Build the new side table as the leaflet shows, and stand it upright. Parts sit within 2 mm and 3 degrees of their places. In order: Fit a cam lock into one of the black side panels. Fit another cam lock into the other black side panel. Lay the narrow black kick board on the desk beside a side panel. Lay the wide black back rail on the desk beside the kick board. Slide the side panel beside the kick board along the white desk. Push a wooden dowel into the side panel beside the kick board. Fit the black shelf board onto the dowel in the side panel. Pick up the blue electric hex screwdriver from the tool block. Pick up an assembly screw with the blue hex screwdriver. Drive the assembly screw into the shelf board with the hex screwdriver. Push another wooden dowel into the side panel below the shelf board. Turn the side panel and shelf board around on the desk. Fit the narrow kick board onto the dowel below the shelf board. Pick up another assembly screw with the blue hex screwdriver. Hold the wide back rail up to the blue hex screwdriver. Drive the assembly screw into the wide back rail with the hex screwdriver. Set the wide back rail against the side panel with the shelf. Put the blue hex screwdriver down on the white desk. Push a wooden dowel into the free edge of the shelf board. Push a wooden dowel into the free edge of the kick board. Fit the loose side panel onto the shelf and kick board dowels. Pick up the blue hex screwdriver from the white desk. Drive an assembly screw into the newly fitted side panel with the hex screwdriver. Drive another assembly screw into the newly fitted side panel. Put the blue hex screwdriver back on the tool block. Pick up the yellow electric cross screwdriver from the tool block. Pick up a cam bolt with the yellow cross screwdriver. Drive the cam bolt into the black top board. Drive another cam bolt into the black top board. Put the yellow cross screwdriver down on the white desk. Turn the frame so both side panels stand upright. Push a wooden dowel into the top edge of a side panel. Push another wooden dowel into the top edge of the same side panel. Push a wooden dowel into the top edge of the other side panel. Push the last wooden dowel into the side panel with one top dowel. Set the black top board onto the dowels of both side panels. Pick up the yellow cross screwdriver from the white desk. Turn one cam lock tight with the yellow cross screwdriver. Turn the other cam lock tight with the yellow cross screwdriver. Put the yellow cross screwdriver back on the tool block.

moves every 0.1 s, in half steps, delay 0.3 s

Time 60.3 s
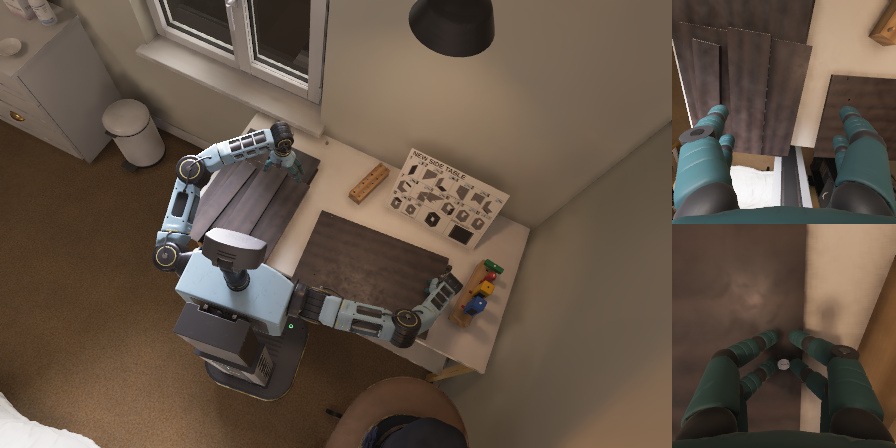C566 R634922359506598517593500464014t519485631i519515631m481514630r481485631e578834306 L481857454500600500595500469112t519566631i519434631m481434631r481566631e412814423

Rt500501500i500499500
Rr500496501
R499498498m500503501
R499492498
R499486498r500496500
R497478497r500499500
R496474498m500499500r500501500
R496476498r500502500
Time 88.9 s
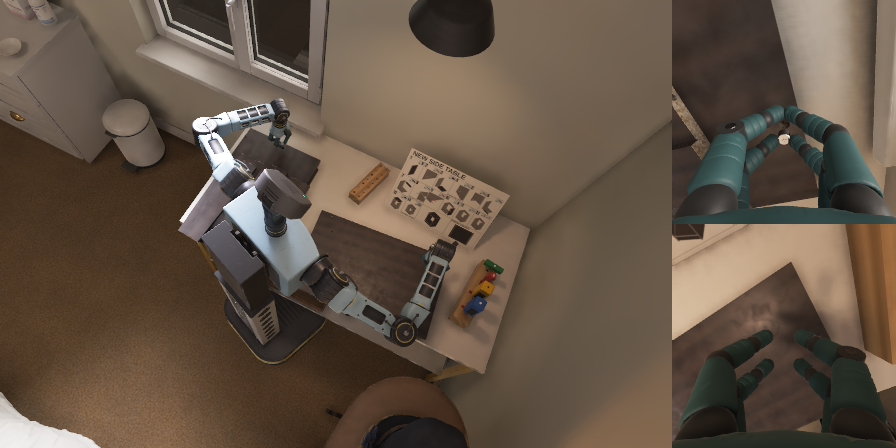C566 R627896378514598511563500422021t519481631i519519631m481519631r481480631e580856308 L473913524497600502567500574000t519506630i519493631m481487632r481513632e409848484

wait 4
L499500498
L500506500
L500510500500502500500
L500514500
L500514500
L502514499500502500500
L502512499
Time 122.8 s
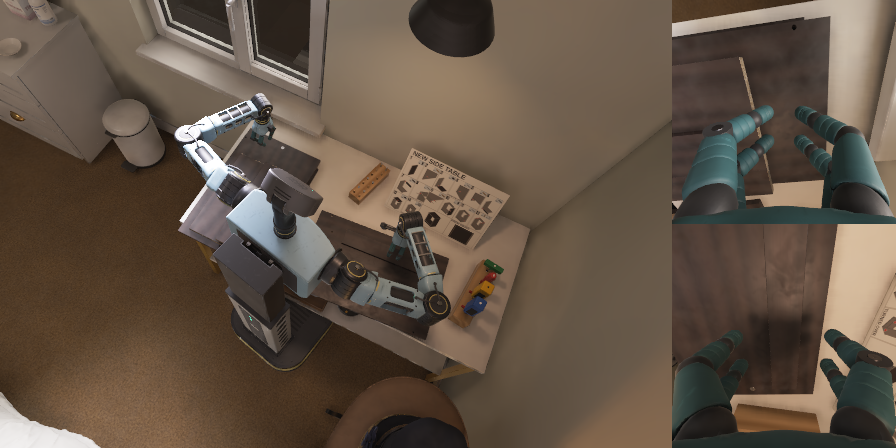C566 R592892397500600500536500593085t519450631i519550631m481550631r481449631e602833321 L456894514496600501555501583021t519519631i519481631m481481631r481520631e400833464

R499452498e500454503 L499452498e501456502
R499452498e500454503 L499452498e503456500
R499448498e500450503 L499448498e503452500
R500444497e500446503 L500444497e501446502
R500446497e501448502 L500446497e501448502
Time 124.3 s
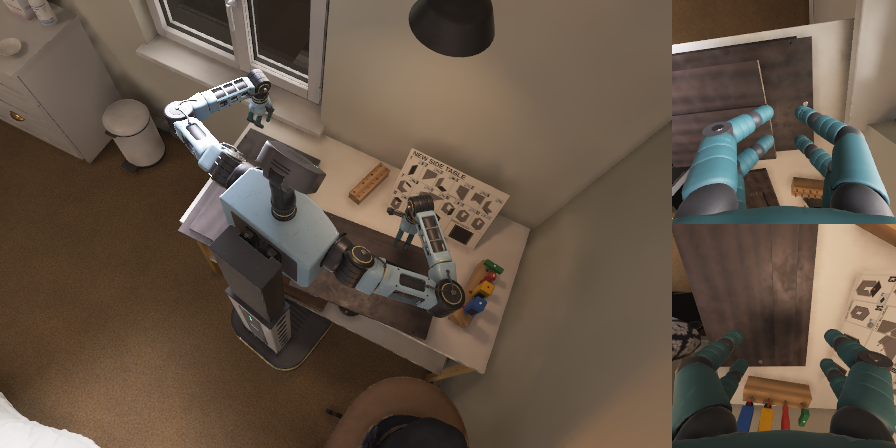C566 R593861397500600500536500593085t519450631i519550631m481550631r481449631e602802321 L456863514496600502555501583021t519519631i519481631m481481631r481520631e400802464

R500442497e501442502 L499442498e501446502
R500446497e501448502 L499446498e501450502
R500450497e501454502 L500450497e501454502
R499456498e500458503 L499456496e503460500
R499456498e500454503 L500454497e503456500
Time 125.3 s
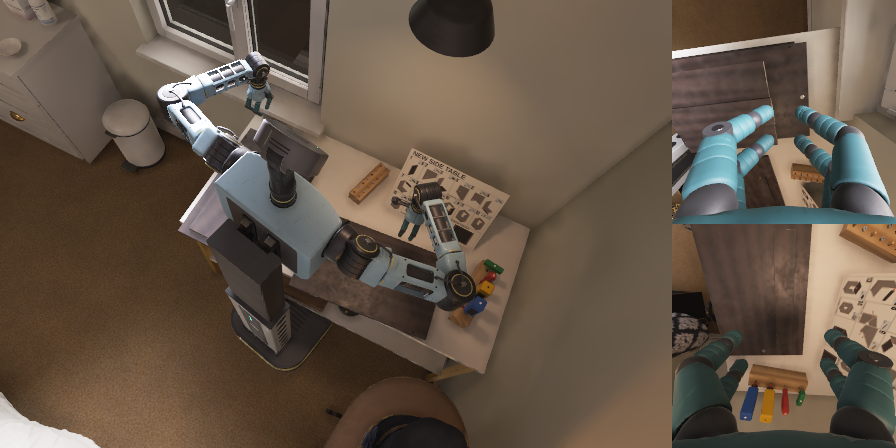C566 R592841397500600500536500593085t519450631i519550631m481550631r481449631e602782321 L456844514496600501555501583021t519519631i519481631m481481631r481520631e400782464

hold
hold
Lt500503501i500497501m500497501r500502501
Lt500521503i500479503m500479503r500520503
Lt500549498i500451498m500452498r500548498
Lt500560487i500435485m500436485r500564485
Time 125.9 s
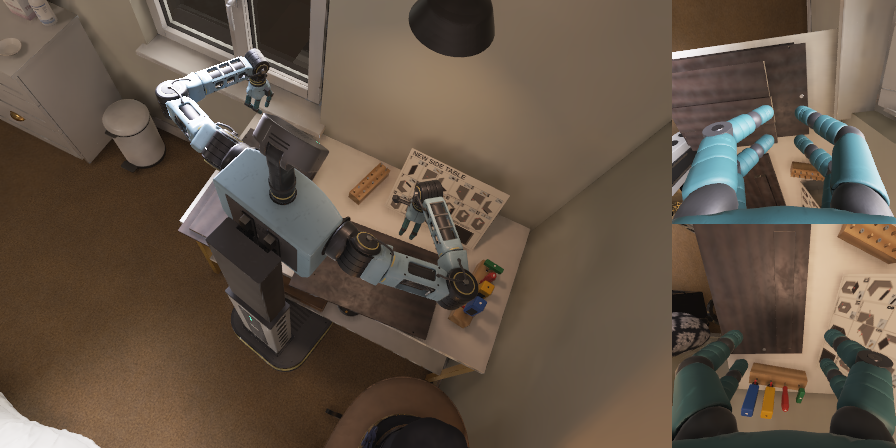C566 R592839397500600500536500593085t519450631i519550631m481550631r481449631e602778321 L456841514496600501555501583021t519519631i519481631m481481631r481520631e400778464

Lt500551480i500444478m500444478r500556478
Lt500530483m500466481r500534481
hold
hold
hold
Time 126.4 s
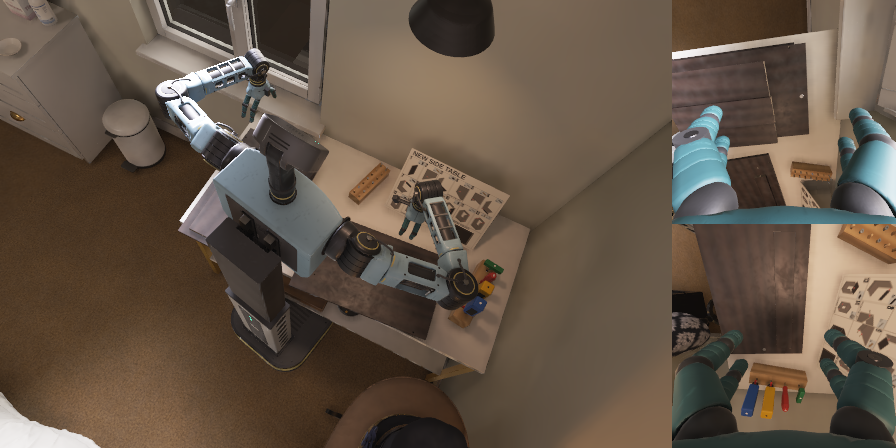C566 R592839397500600500536500593085t519450631i519550631m481550631r481449631e602778321 L456841514496600501555501583112t519581622i519420624m481421624r481579624e400778464

L513498487496502493500t500488508i500512508m500512508r500487508
L529496476494504484500t500487509i500513509m500513509
L550496460488508473500i500513508m500513508r500487508
L565494450485508466500t500490506i500511507m500511507r500488508
L577490443482508460500t500491505i500510506m500510506r500490506
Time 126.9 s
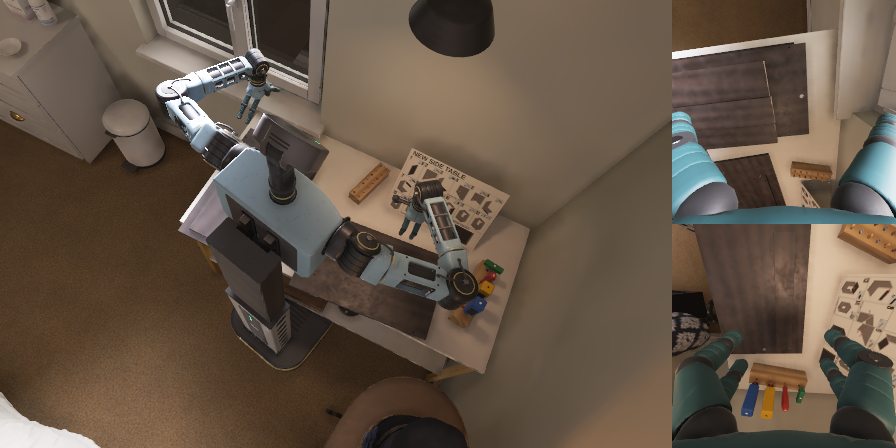C566 R592839397500600500536500593085t519450631i519550631m481550631r481449631e602778321 L457841514497600501555501583112t519591616i519408615m481408615r481591616e400778464

L582486439481506456500t500492505i500506504m500506504r500495503
L582482436480504454500t500497502
L581476438480500451500t500489504i500516506m500516506r500484506
L579472439479496453500t500498501i500503502m500502502r500498502
L577470443480492451500t500489504i500516505m500516505r500486505
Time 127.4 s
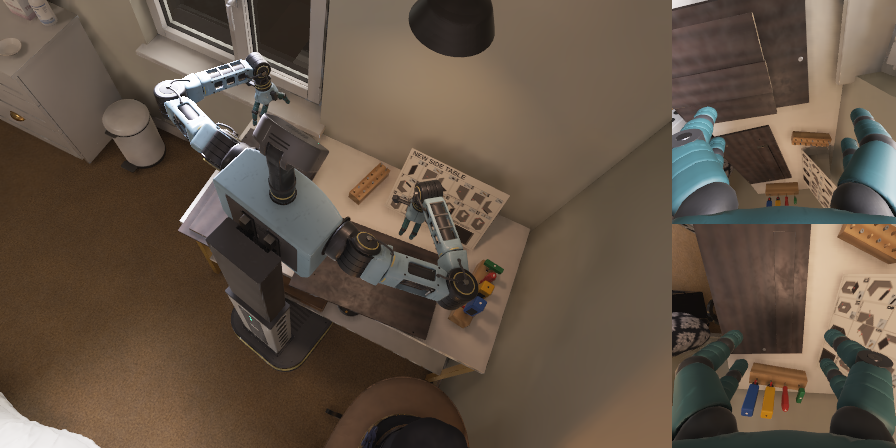C566 R592839397500600500536500593085t519450631i519550631m481550631r481449631e602778321 L470840505519598491559496580112t519574626i519425626m481426626r481573627e399777463

L576468447479490453500t500504499i500495498m500495498r500505498
L571468451480486454500
L568466456480482457500i500492497r500508497
L562466461480478457500t500502499
L557466468479474460500
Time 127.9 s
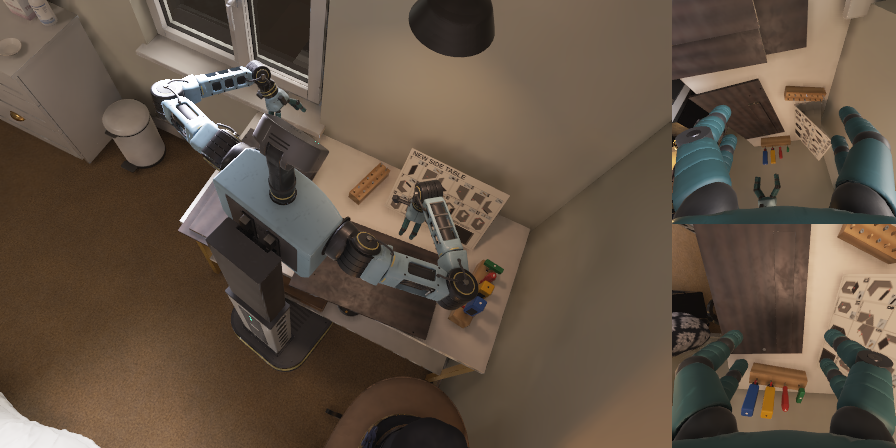C566 R592839397500600500536500593085t519450631i519550631m481550631r481449631e602778321 L487835493549585480555488583112t519566630i519437631m481437631r481564631e397775462

L552470475479470463500
L544474484480466467500
L536482490481462471500
L527490495481460474500
L520498502482458479500
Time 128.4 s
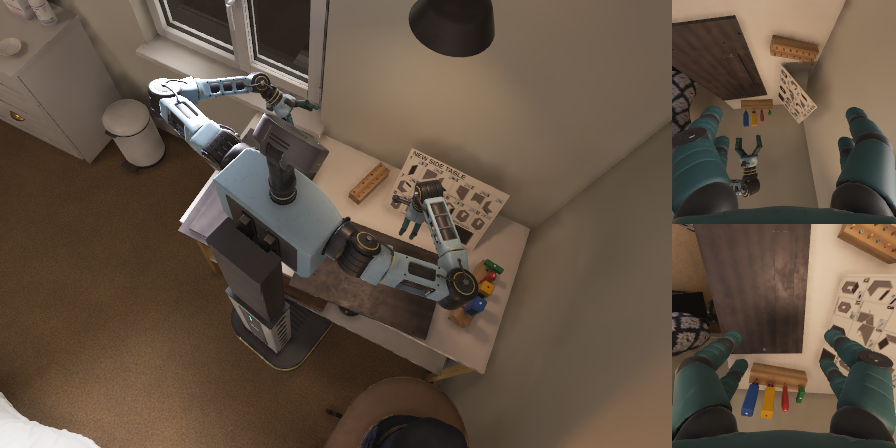C566 R592839397500600500536500593085t519450631i519550631m481550631r481449631e602778321 L501828485574564479538487592112t519571628i519429628m481429628r481571628e396773460

L512508505482456484500
L504516507481456490500
L495528509481454493500
L488536510480454498500
L479546510480454501500
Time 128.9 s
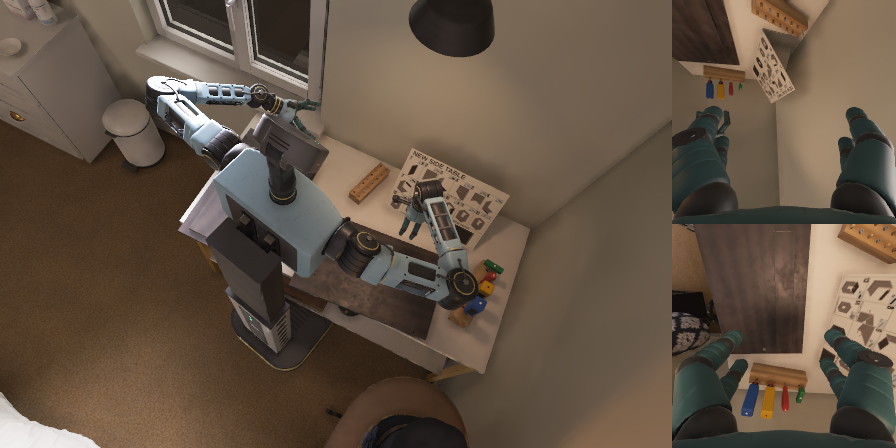C566 R592839397500600500536500593085t519450631i519550631m481550631r481449631e602778321 L507825485587549492512495599112t519571628i519429628m481429628r481571628e394769460

L471552506481456505500
L464562501481456511500
L457570499480458514500
L452578493479458518500
L446582488478460521500
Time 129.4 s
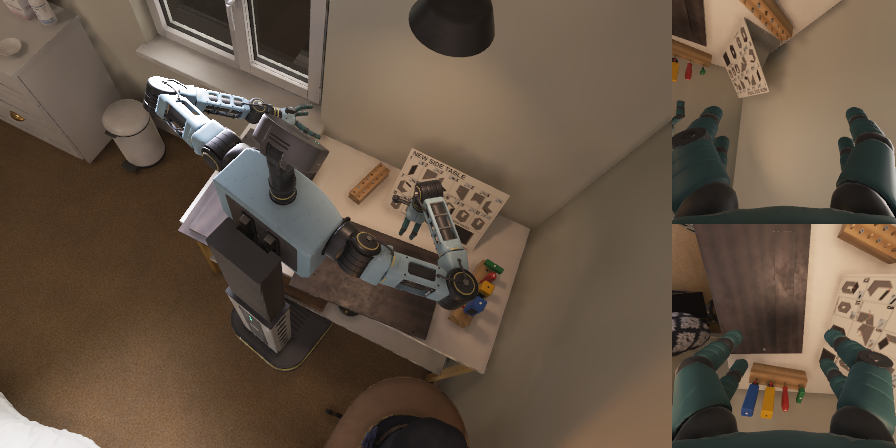C566 R592839397500600500536500593085t519450631i519550631m481550631r481449631e602778321 L505833488587547516477510597112t519571628i519429628m481429628r481571628e394769459

L441586479477462525500
L434588472476466528500
L431590464476468531500
L427592457476470531500
L426592450474470532500
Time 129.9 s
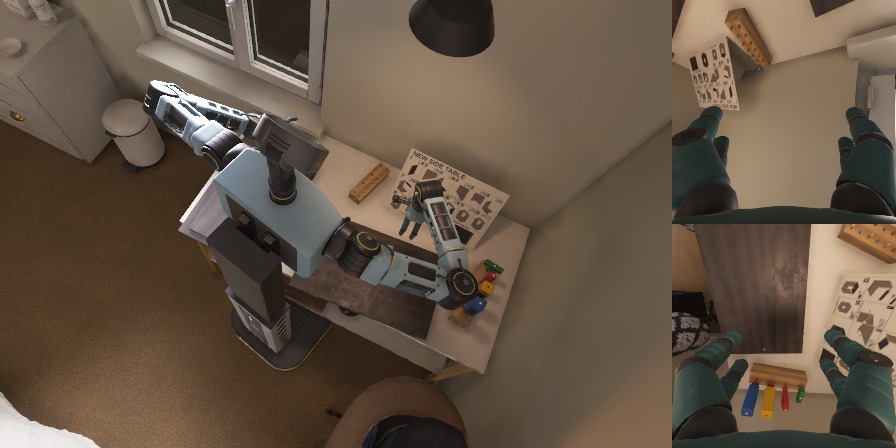C566 R592839397500600500536500593085t519450631i519550631m481550631r481449631e602778321 L496849488573560532448519583112t519571628i519429628m481429628r481571628e394773458

L425592445474472535500
L423590439473476536500
L421588433473478536500
L419582425471480537500
L419578419471482537500
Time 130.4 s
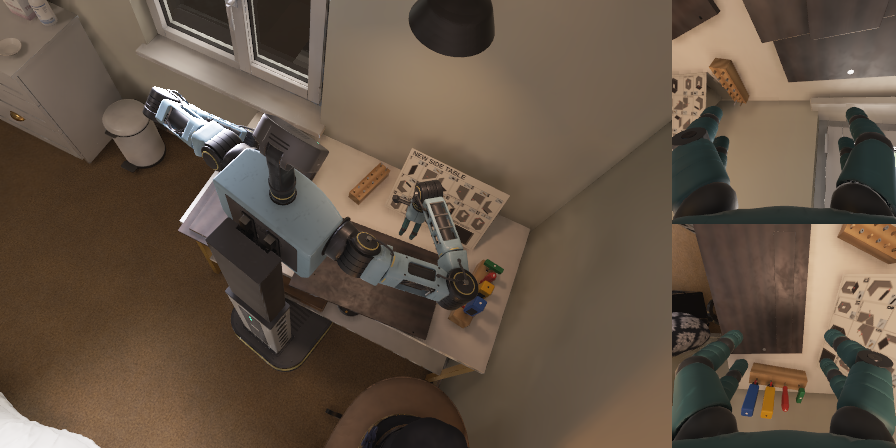C566 R592839397500600500536500593085t519450631i519550631m481550631r481449631e602778321 L481869479551579533428519566112t519571628i519429628m481429628r481571628e393778457

L420574413468484537500
L420570411468486537500
L423562411468490537500
L428556414470492533500
L442548428475494529500
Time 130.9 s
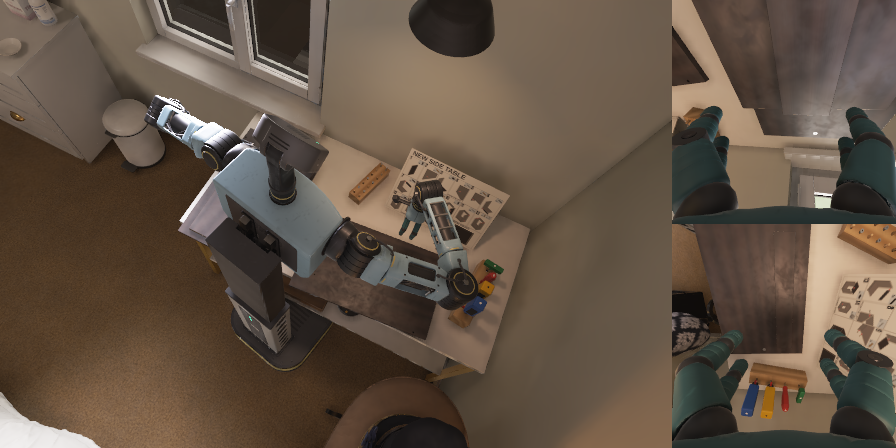C566 R592839397500600500536500593085t519450631i519550631m481550631r481449631e602778321 L464886464525595521415511552112t519571628i519429628m481429628r481571628e393784454

L457546445481494521500
L475546467
L486546483495498507500
L495534494
hold
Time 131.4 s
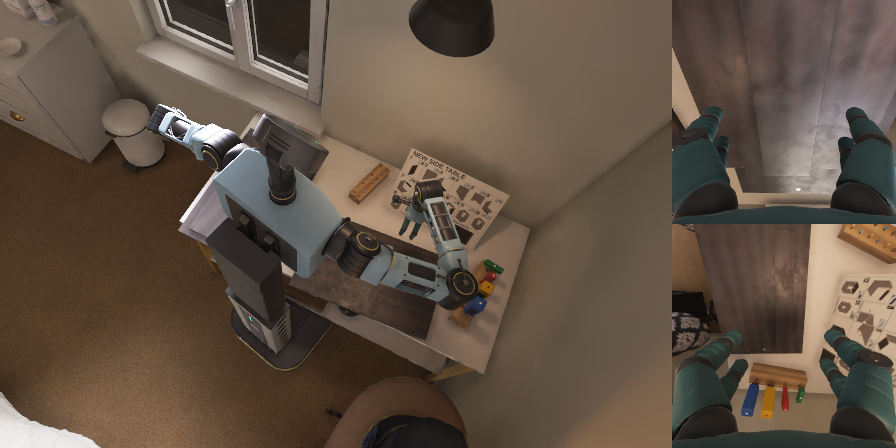C566 R592839397500600500536500593085t519450631i519550631m481550631r481449631e602778321 L450898448503600503411501545112t519571628i519429628m481429628r481571628e394791451

L499506498
hold
hold
hold
L501514504
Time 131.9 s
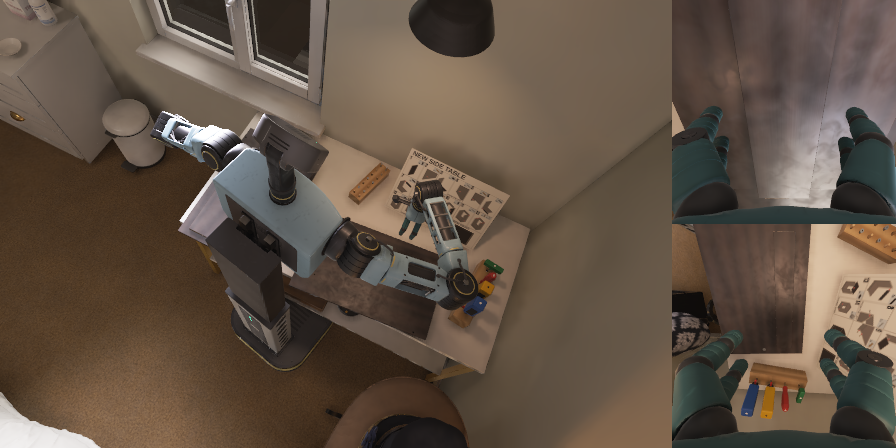C566 R592839397500600500536500593085t519450631i519550631m481550631r481449631e602778321 L449905446500600500410500545112t519571628i519429628m481429628r481571628e395796449

L504528507
L503538510499500498500
L504538507
L501534507
L500528503
L500524500
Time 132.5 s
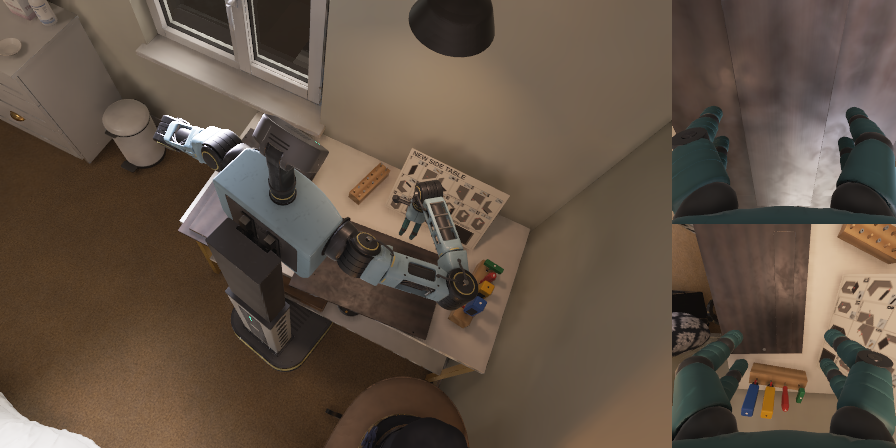C566 R592839397500600500536500593085t519450631i519550631m481550631r481449631e602778321 L449908447500600500410500545112t519571628i519429628m481429628r481571628e396798448

L500522497
L499516498
hold
hold
hold
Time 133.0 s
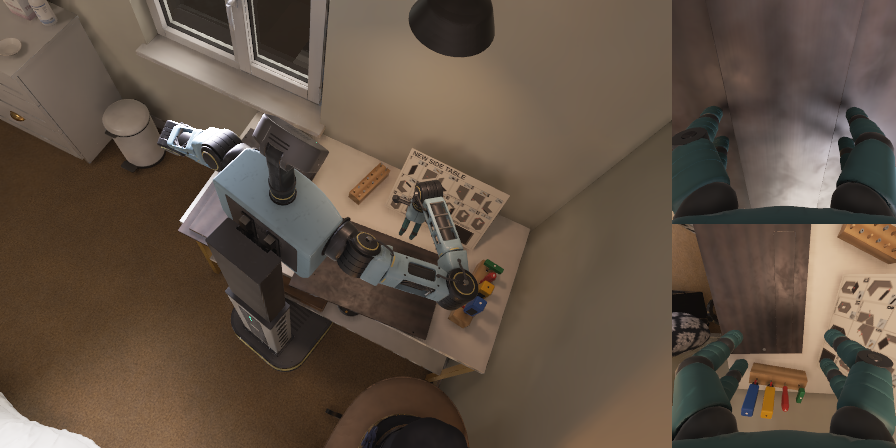C566 R592839397500600500536500593085t519450631i519550631m481550631r481449631e602778321 L449915448500600500410501545112t519571628i519429628m481429628r481571628e398803446

Lt500495503i500504502m500505503r500495503
hold
Lt500494502m500505502r500495502
Lt500493501i500503502m500506501r500494501
Lr500494501
Lt500494500i500503501m500506500r500493500
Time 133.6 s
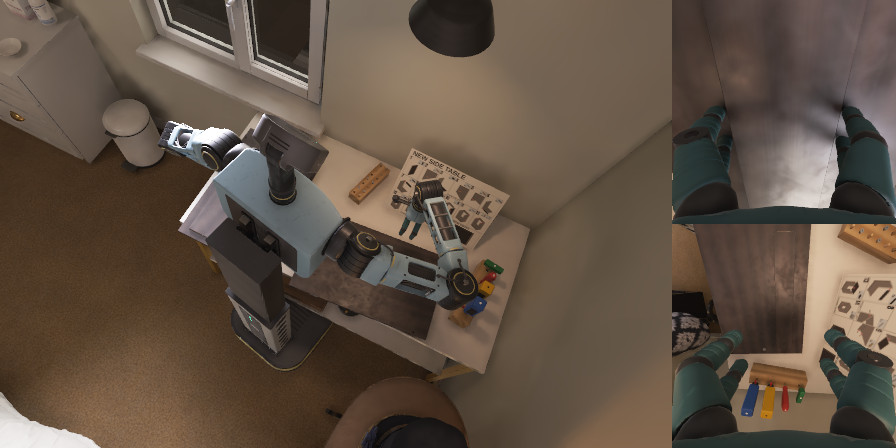C566 R592839397500600500536500593085t519450631i519550631m481550631r481449631e602778321 L449916448500600500410500545112t519568630i519432629m481432630r481568630e398803446

Lt500494500i500504500m500506500r500494500
Lt500499500i500505500m500501500r500494500
Li500506501m500501501r500499501
Lt500497501i500503501m500504501r500496501
Lt500477503i500529505m500533504r500468504
Lt500458500i500558499m500560496r500440495
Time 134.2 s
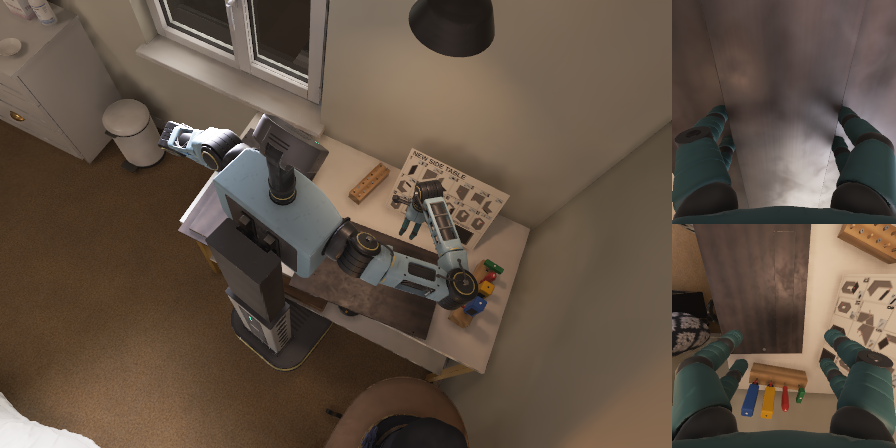C566 R592839397500600500536500593085t519450631i519550631m481550631r481449631e602778321 L449916448500600500411500545110t519562630i519436630m481437630r481562630e398803446

Lt500445494i500577485m500578481r500423480
Lt500447493i500577484r500424479
Lm500578480
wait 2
L500494497
L500484497501500502500
L499474498
L499464498
L500450497
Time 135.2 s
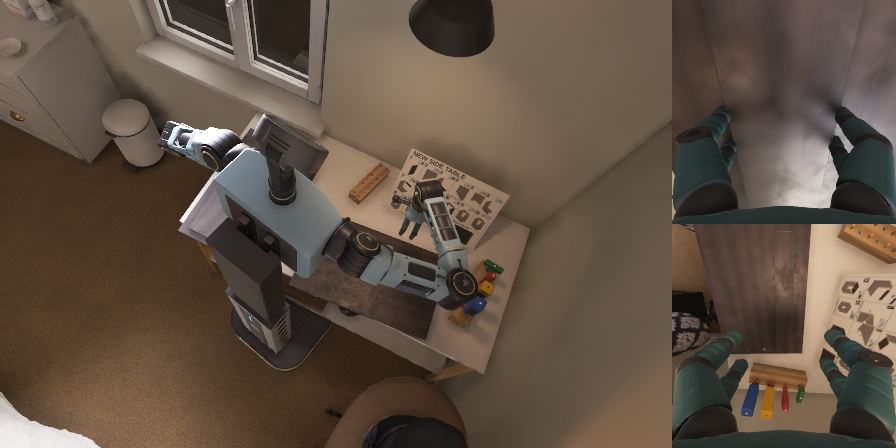C566 R592839397500600500536500593085t519450631i519550631m481550631r481449631e602778321 L449915448500600500411500545103t519558631i519438631m481439631r481558631e398803446

L500438497
L500434500
L500442500
L499460498
hold
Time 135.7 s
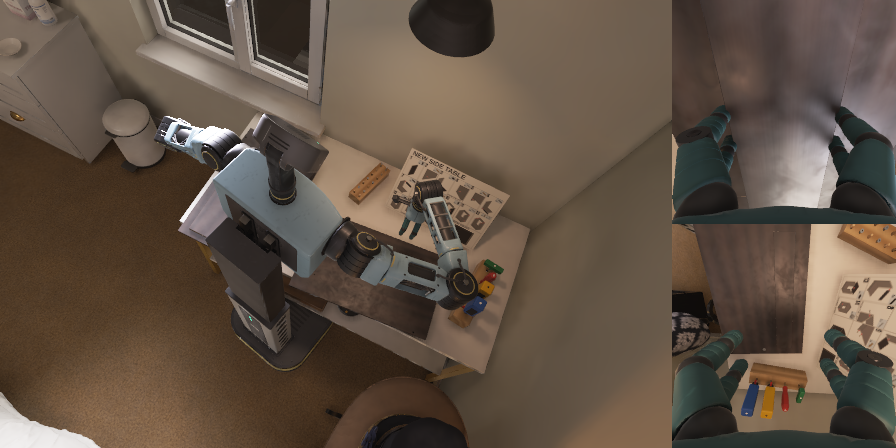C566 R592839397500600500536500593085t519450631i519550631m481550631r481449631e602778321 L449908448500600500410499545103t519558631i519438631m481439631r481558631e396798448

L500492497
hold
hold
hold
hold
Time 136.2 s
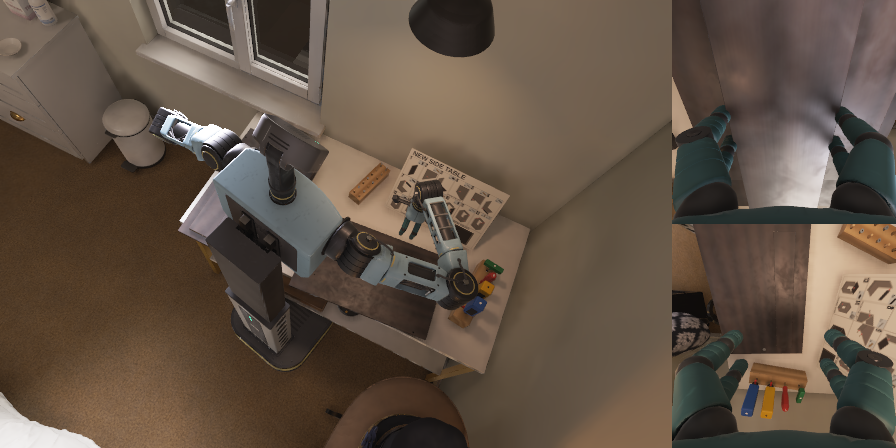C566 R592839397500600500536500593085t519450631i519550631m481550631r481449631e602778321 L449901448500600500410500545103t519558631i519438631m481439631r481558631e394793450

hold
L502498499
hold
hold
L499498498
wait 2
B500497500
B501489499
R502500496 B503476498
B505464497
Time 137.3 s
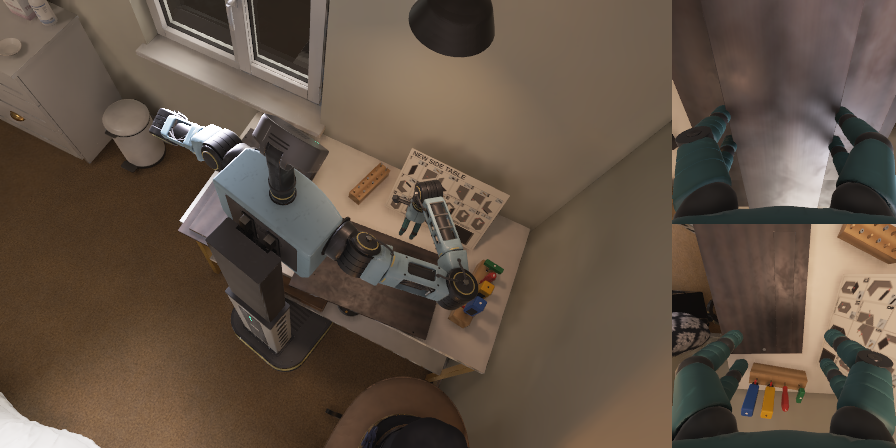C566 R592839397500600500536500593085t519450631i519550631m481550631r481449631e602778321 L449901448500600500411500545103t519558631i519438631m481439631r481558631e394793450

B506453497
B506445496
B506439495
B507437495
B507438495
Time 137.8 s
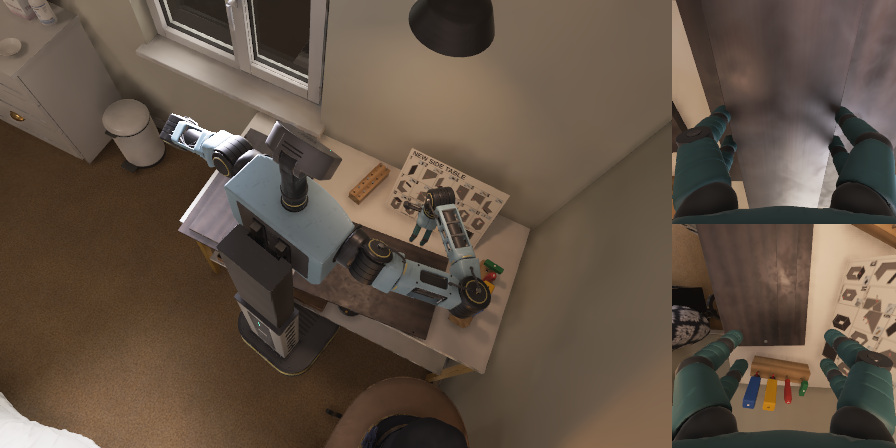C566 R604839389500600500537500593085t519450631i519550631m481550631r481449631e613777313 L461901441500600500411500545103t519558631i519438631m481439631r481558631e407793444

B507442496
B506448496
B505457497
B504467497
B502480498
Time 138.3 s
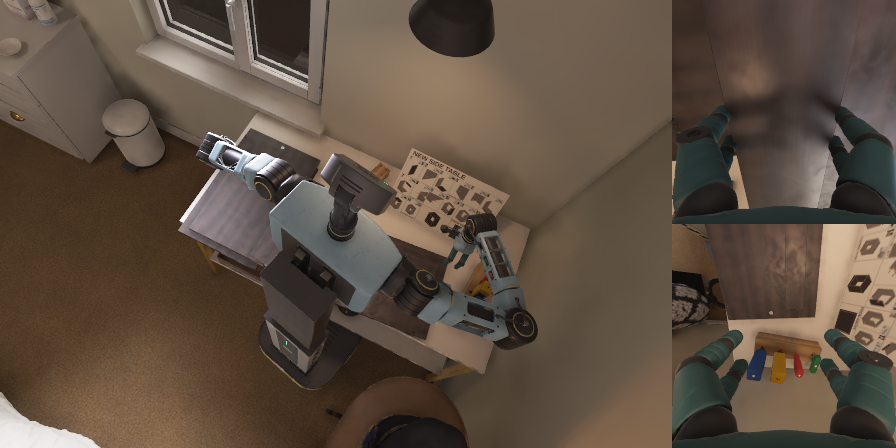C566 R632839370500600500538500592085t519450631i519550631m481550631r481449631e638778294 L490901424500600500412499547103t519558631i519438631m481439631r481558631e434793428

hold
hold
hold
hold
hold
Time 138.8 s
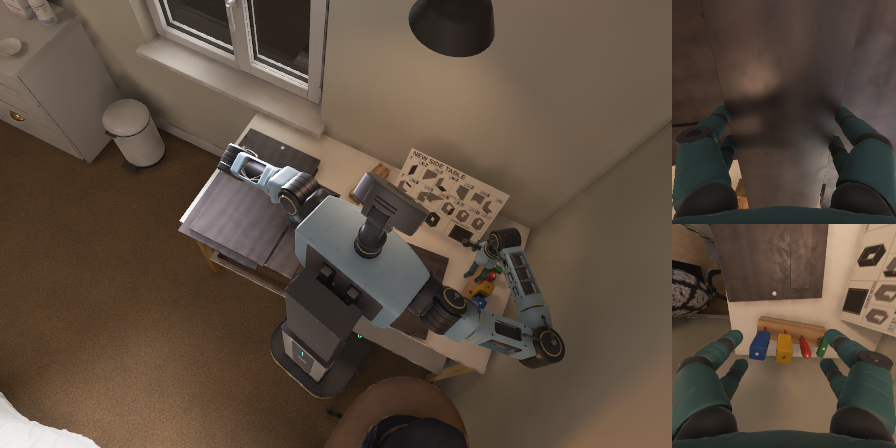C566 R645839360499600500539500592085t519450631i519550631m481550631r481449631e650778285 L503901416499600501412499547103t519558631i519438631m481439631r481558631e447793421

hold
Lm500577481r500426480
hold
hold
hold
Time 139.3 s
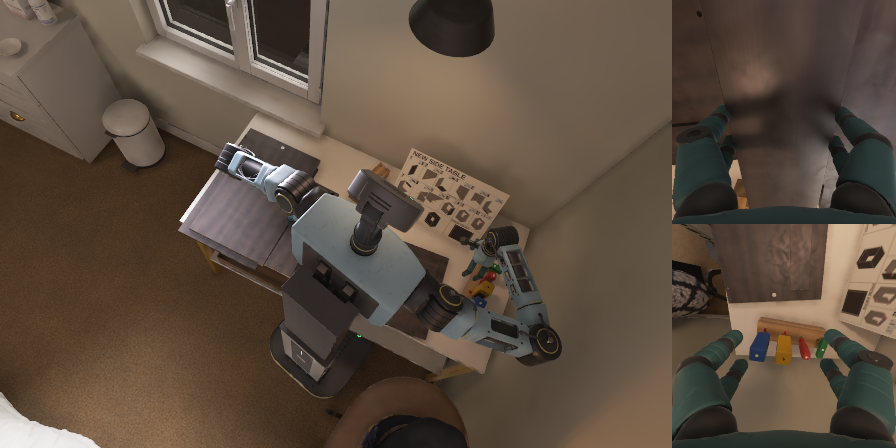C566 R644839361500600500539500592085t519450631i519550631m481550631r481449631e650778285 L502901417500600500412500547103t519558631i519438631m481439631r481558631e447793421

hold
hold
L517498489500508500500
L533500477500518500500
L556502464500528500500
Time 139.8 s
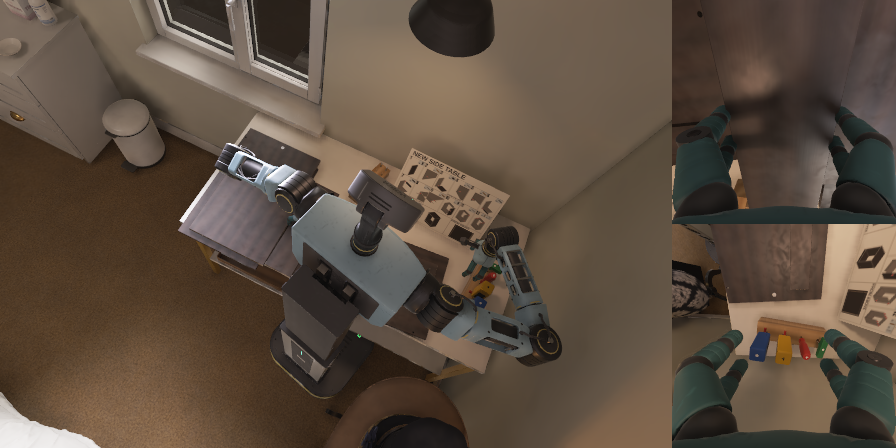C566 R643839361500600500539500592085t519450631i519550631m481550631r481449631e650778285 L502901417500600500412500547103t519558631i519438631m481439631r481558631e447793421

L569502455500536500500
L583504449500542500500
L589504444500546500500
L593504443499548498500
L592504441499548498500
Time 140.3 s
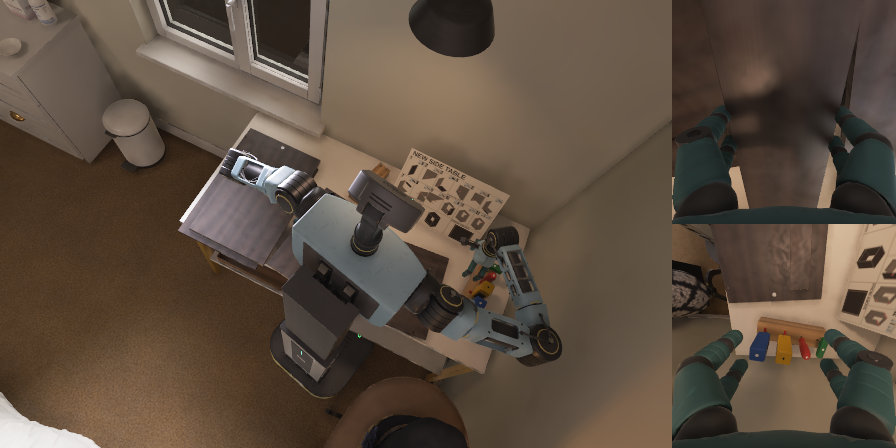C566 R644839361500600500539500592085t519450631i519550631m481550631r481449631e650778285 L509902413500600500419499559103t519558631i519438631m481439631r481558631e450799419

L590504443499546498500
L592504444500546500500
L592504444500546500500
L593504443500548500500
L592504441499548498500
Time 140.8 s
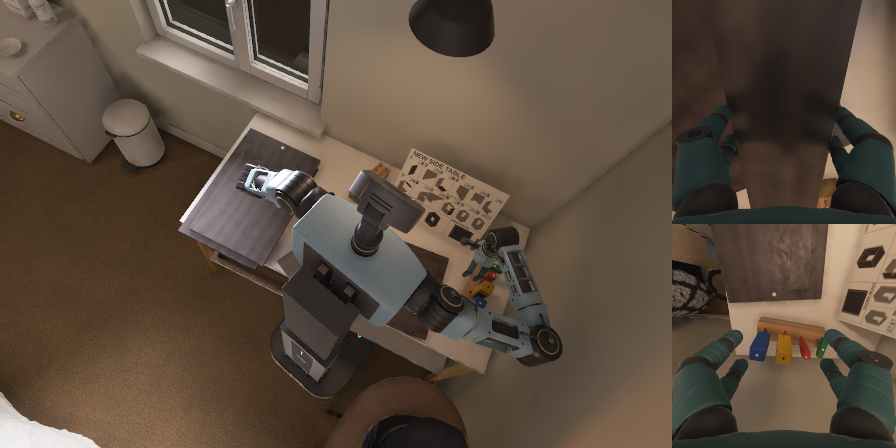C566 R644839361500600500539500592085t519450631i519550631m481550631r481449631e650778285 L528903402500600500443500582102t519557631i519438631m481439631r481557631e461814415

L592504441499548498500
L590504443499548498500
L590502443500546497500
L592502444500546497500
L592502444499546498500
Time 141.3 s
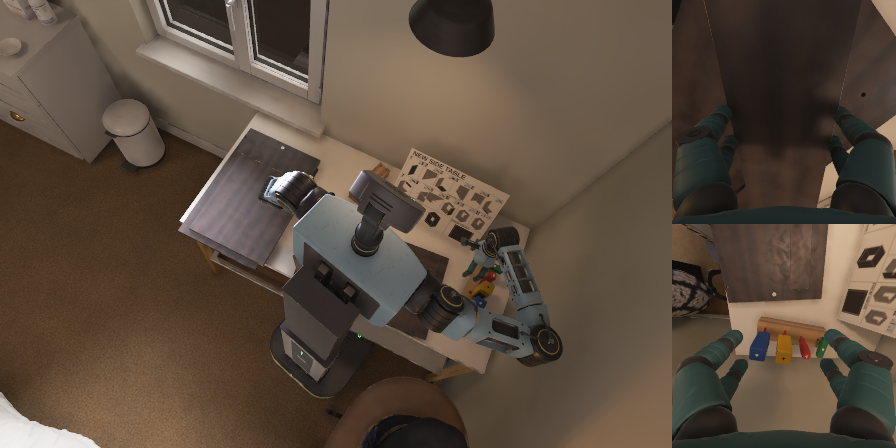C566 R644839361500600500539500592085t519450631i519550631m481550631r481449631e650778285 L547905390499600500474500597102t519557631i519438631m481439631r481557631e479824411

L592504444500548500500
L589504444500548500500
L584502448499544498500
L575502453499540498500
L557512462499530498500
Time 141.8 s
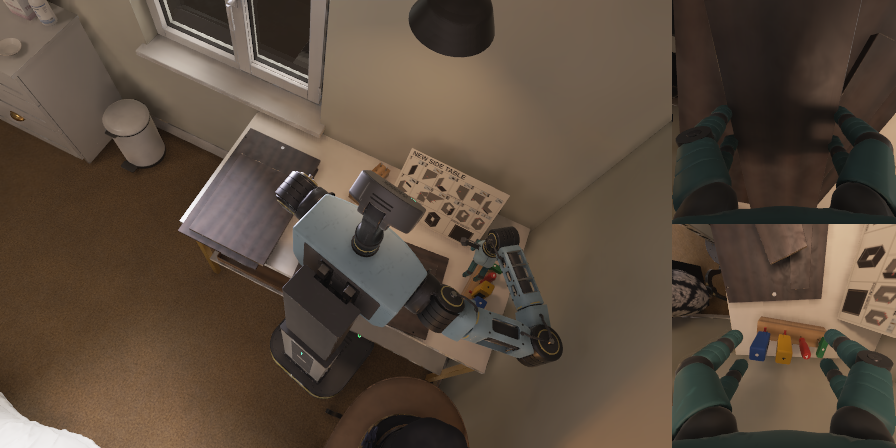C566 R644839361500600500539500592085t519450631i519550631m481550631r481449631e650778285 L566907379500600500508500600102t519557631i519438631m481439631r481557631e499829406

L538524476500520497500
L520538486500510497500
L506546495
L499550498
L496546498500500500500
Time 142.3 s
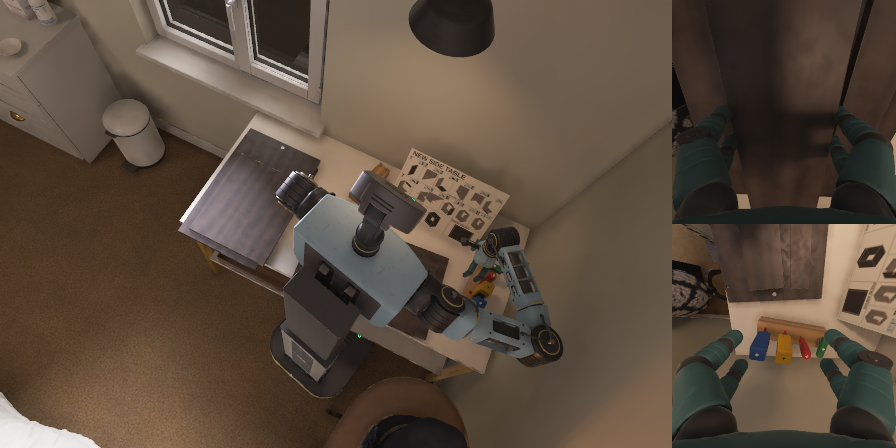C566 R644839361500600500539500592085t519450631i519550631m481550631r481449631e650778285 L581910370500600500534500594102t519557631i519438631m481439631r481557631e516828399

L494532500
hold
hold
hold
hold
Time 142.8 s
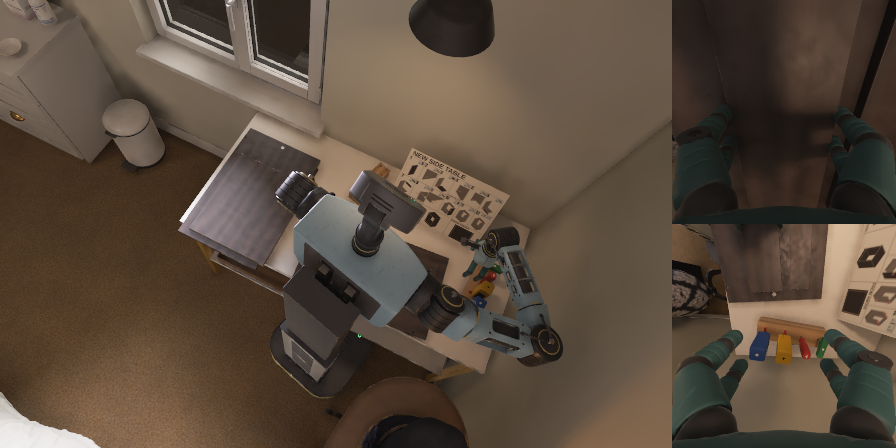C566 R644839361500600500539500592085t519450631i519550631m481550631r481449631e650778285 L582920369500600500536500593102t519557631i519438631m481439631r481557631e520827394

hold
hold
Lt500448493i500578483r500428480
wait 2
L497498500
L498502501
L497506503
L496510501
L496510501
L497496500
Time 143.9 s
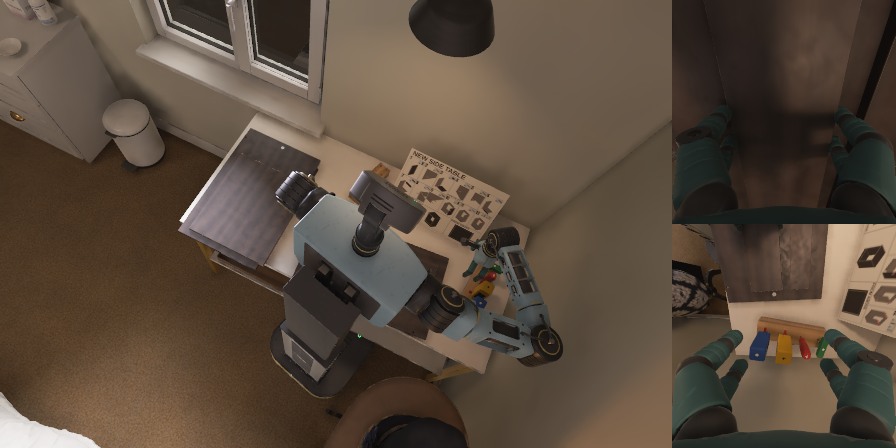C566 R644839361500600500539500592085t519450631i519550631m481550631r481449631e650778285 L582921369500600500536500593102t519557631i519438631m481439631r481557631e520828394

hold
hold
hold
hold
hold
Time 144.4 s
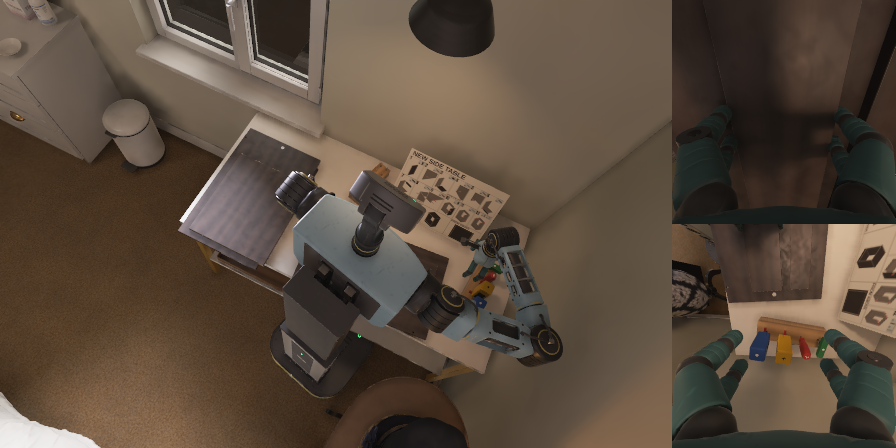C566 R644839361500600500539500592085t519450631i519550631m481550631r481449631e650778285 L582922369500600499536501593102t519557631i519438631m481439631r481557631e521827393

L497498500t500465499i500554498m500555496r500450495
Lt500492502i500513503m500513503r500488502
L497496500t500502500i500498500m500498500r500501500
L497494500t500503500i500497500m500497500r500503500
L497490500t500507500i500494498m500495499r500506500
L497484500t500515496i500487493m500488495r500514496
L497470500t500511497i500492496m500493497r500511497
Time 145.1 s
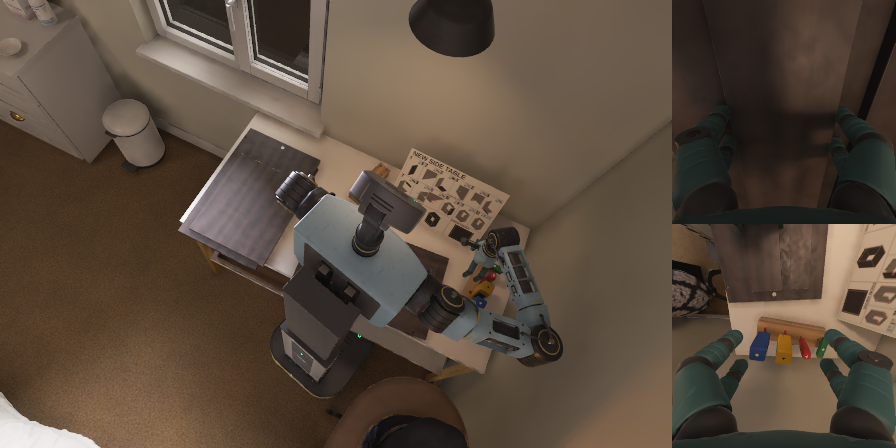C566 R644839361500600500539500592085t519450631i519550631m481550631r481449631e650778285 L582921369500600500536500593106t519558631i519436631m481437630r481559631e520827393

L497454500t500505498i500498499m500497499r500506498
L498436501
L498430501
L497446500
hold
